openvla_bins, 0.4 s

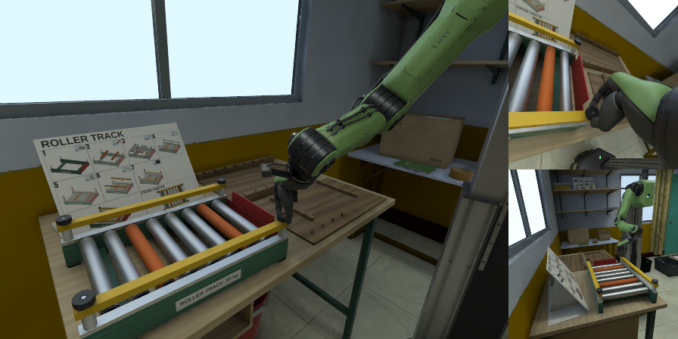R 66 110 641, -4 93 37, -13 -37 92, 10, tips 3 29 123, 18 62 124, 7 45 63, -10 43 56. Base. Camera 445, 4 -94 -34

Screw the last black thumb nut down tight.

128 128 128 128 134 131 0 129 128 128 128 129 129 128 128 128 128 128 128 128 128 128
